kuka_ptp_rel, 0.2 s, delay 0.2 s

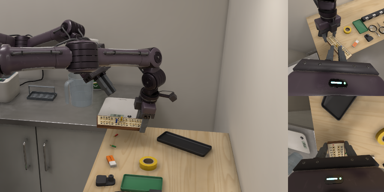R joints 93 25 -114 44 -71 33 -43, 635 -239 958, -4 27 -96, -41 -88 -23, 56. L joints 63 9 -56 88 -67 -32 -107, 543 -160 1082, 35 -61 -71, -91 -41 -10, 14. Torso joints 785. Camera -79 -1338 1638, 50 77 -40, 84 -53 3

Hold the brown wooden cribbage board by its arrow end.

R: PTP_REL {A1 -0.01, A2 1.45, A3 1.76, A4 1.44, A5 -0.55, A6 -1.48, A7 2.27}
R: GRIP(39.5)
L: PTP_REL {A1 2.21, A2 -5.12, A3 -2.32, A4 -9.08, A5 0.60, A6 0.02, A7 -1.58}
SET_torso({t1 -3.2})
